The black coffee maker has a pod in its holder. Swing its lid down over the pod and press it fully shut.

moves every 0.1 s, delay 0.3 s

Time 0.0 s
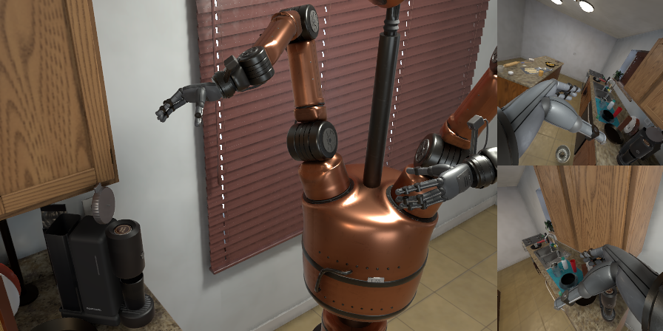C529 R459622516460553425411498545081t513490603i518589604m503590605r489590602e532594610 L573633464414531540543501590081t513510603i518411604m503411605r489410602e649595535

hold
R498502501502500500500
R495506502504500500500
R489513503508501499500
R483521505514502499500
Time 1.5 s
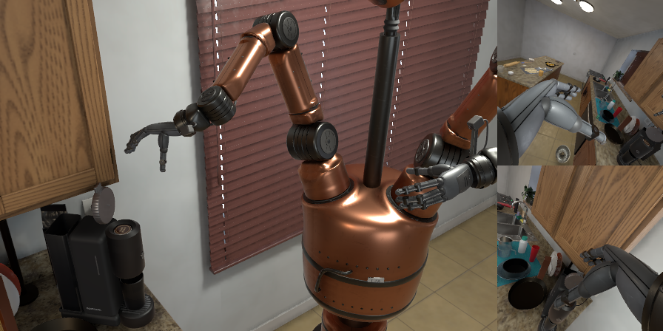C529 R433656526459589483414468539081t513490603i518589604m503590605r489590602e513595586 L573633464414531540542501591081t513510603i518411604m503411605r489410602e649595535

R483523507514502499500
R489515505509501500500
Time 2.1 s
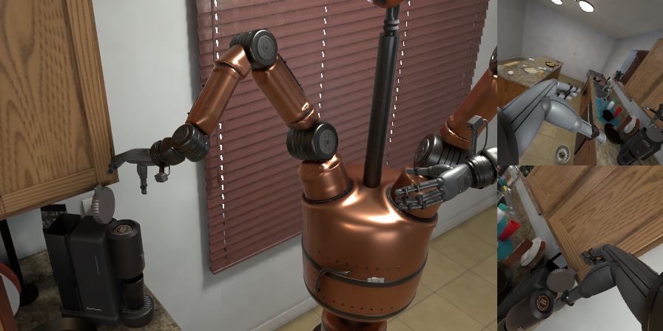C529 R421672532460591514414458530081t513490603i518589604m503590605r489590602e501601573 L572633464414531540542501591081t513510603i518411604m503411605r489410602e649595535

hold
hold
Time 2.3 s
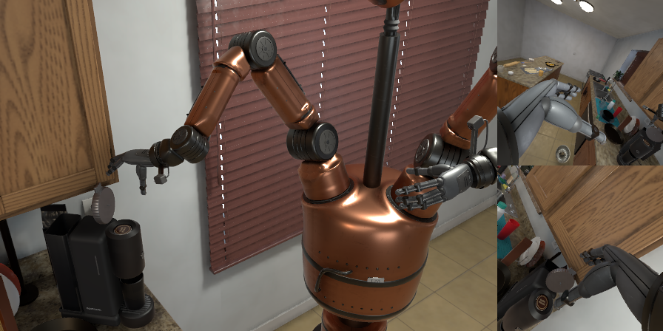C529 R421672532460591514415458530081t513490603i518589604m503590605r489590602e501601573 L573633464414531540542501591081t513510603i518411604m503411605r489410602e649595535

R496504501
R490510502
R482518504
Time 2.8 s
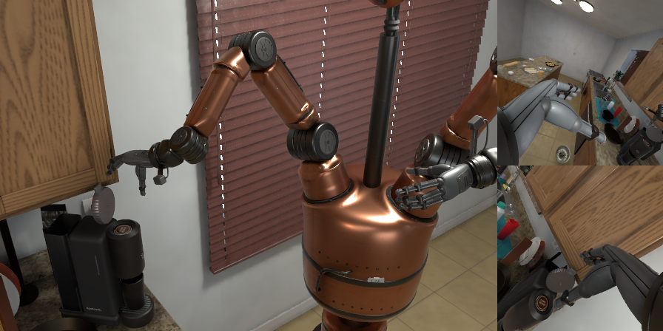C529 R420674532460591514414458530081t513490603i518589604m503590605r489590602e499602572 L573633464414531540542501591081t513510603i518411604m503411605r489410602e649595535

R472527504500501500500
R473526504
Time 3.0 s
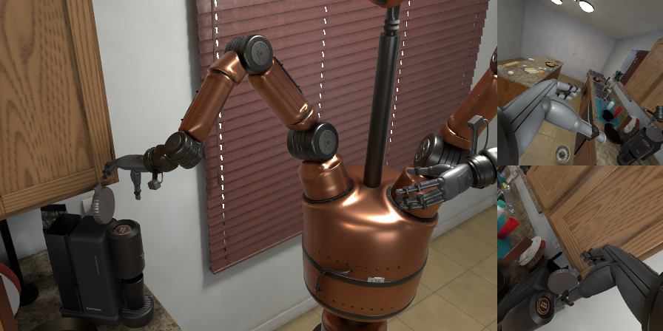C529 R414679533460591514415458530081t513490603i518589604m503590605r489590602e496605569 L573633464414531540542501591081t513510603i518411604m503411605r489410602e649595535

R475524504
R479522505
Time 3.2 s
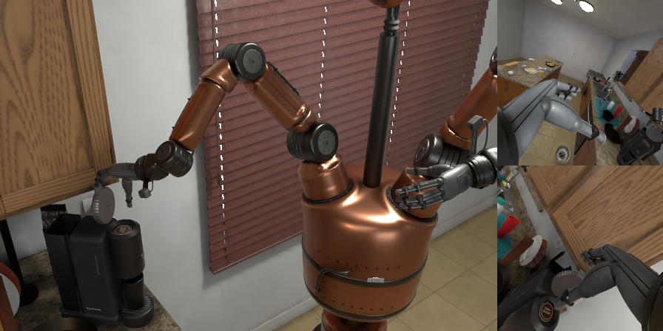C529 R408685534460591514415458530081t513490603i518589604m503590605r489590602e492609566 L572633464414531540542501591081t513510603i518411604m503411605r489410602e649595535

R483521506
R489519508
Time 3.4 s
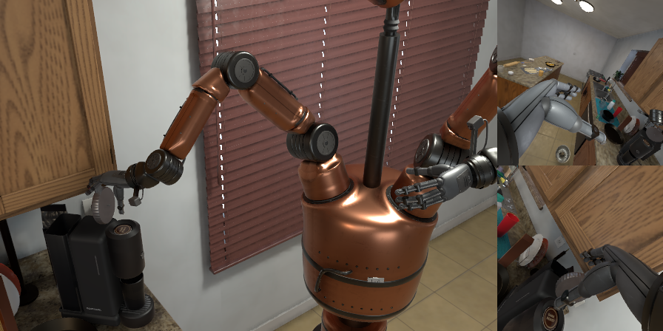C529 R403690535460591515415458531081t513490603i518589604m503590605r489590602e488613564 L572633464414531540542501591081t513510603i518411604m503411605r489410602e649595535

R495517510
R501512511
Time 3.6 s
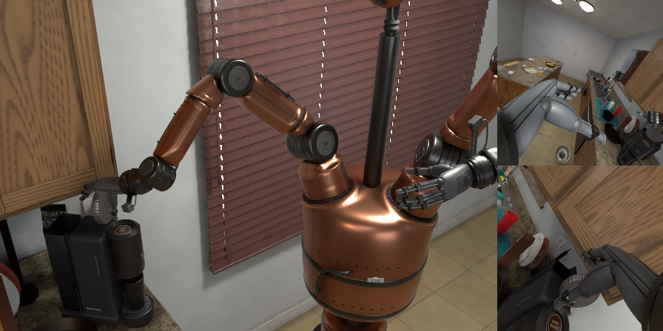C529 R399695536460591515415458531081t513490603i518589604m503590605r489590602e485617562 L572633464414531540542501591081t513510603i518411604m503411605r489410602e649595535

R506509512
R511504511
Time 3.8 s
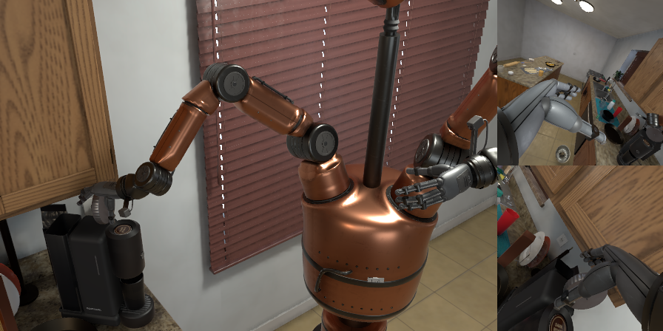C529 R397699538460591514415458531081t513490603i518589604m503590605r489590602e484618562 L572633464414531540542501591081t513510603i518411604m503411605r489410602e649595535

R515501509
R519499507
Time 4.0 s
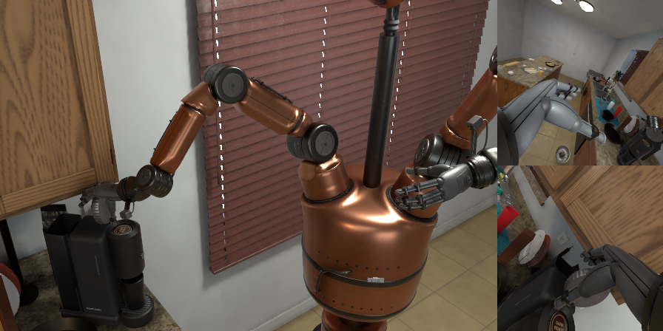C529 R398701541460591514415458531081t513490603i518589604m503590605r489590602e483618563 L572633464414531540542501591081t513510603i518411604m503411605r489410602e649595535

R523499507500500499500
R528500507
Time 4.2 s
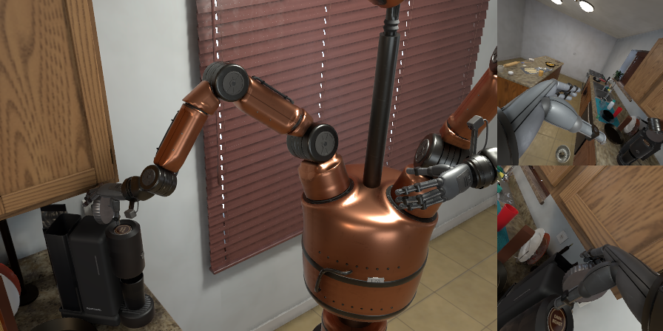C529 R401701542460591514415458530081t513490603i518589604m503590605r491591602e484617564 L572633464414531540542501591081t513510603i518411604m503411605r489410602e649595535

R531503507499501499500r497499501
R532509506498501498500
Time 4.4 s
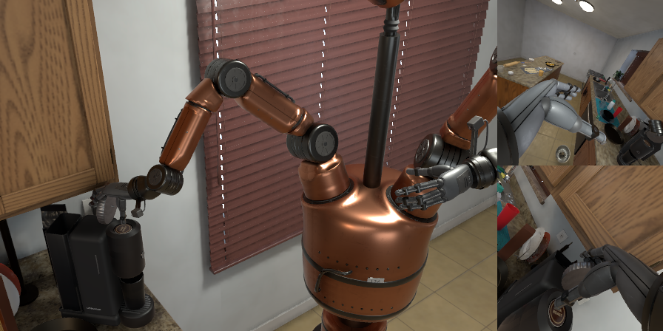C529 R406701543460591514414458530081t513490603i518589604m503590605r491591602e486614565 L572633463414531540542501591081t513510603i518411604m503411605r489410602e649595535

R531515502r499499500
R526520500499500498500e497503499
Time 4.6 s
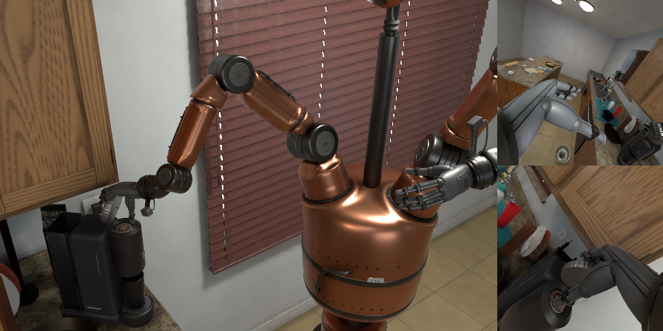C529 R412702545461591514414459530081t513490603i518589604m503590605r490590602e488612566 L572633464414531540543501590081t513510603i518411604m503411605r489410602e649595535

R521523500r501500500
R515522500500500498500
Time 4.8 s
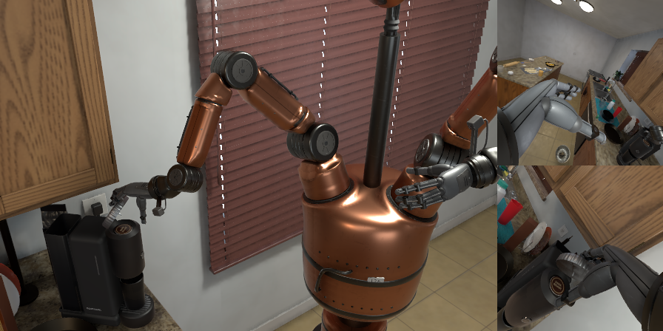C529 R419705546462592513414460531081t513490603i518589604m503590605r489590603e489611566 L573633464414531540543501590081t513510603i518411604m503411605r489410602e649595535

R511520499 L500499501
R506516499
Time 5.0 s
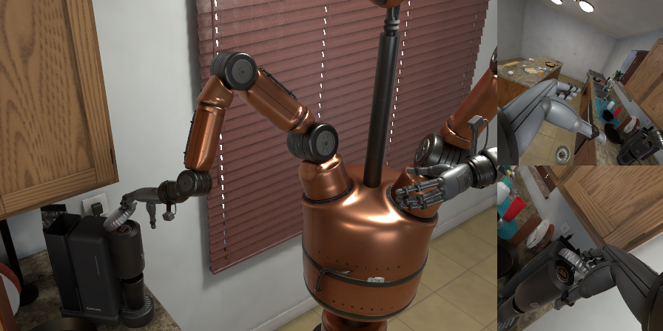C529 R424710546463592513413461531081t513490603i518589604m503590605r489590602e488613566 L573633464414531540542501591081t513510603i518411604m503411605r489410602e649595535

R503514500
R500512501
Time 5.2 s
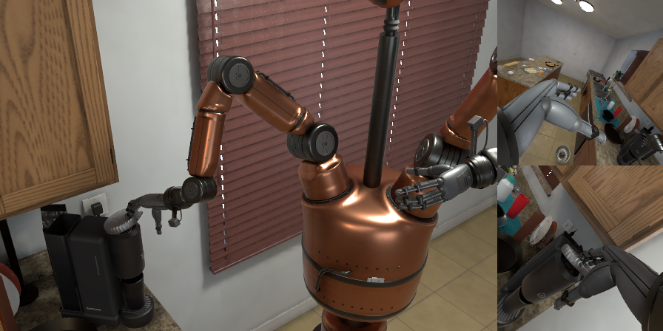C529 R426715545464593513413462531081t513490603i518589604m503590605r489590602e486615564 L572633464414531540542501591081t513510603i518411604m503411605r489410602e649595535

R499511500
R500510500
